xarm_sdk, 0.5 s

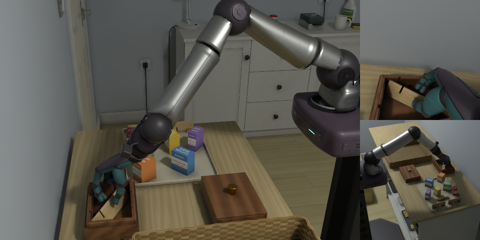R 722 123 59, 11 21 -97, 87 -49 -1, 24, tips 15 27 125, 23 66 125, 6 66 126, -10 40 66, -21 39 59. Base. Camera 681 1018 725, -15 -88 -45, -99 16 0
arm.set_servo_cartesian([722.4, 122.7, 59.0, -179.5, -13.5, 60.3])
arm.set_gripper_position(214)
arm.move_thumb(14.8, 26.9, 124.8)
arm.move_index(23.4, 66.3, 125.2)
arm.move_middle(6.0, 66.0, 125.6)
arm.move_ring(-9.7, 40.1, 66.3)
arm.move_little(-21.4, 38.9, 59.3)
base.move(0.0, 0.0, 0.0)

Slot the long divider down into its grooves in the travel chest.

arm.set_servo_cartesian([712.6, 126.9, 47.4, -179.4, -13.7, 60.3])
arm.set_gripper_position(31)
arm.move_thumb(14.9, 37.7, 123.9)
arm.move_index(23.4, 57.3, 125.3)
arm.move_middle(6.0, 55.6, 124.7)
arm.move_ring(-9.7, 40.1, 66.4)
arm.move_little(-20.6, 38.8, 59.3)
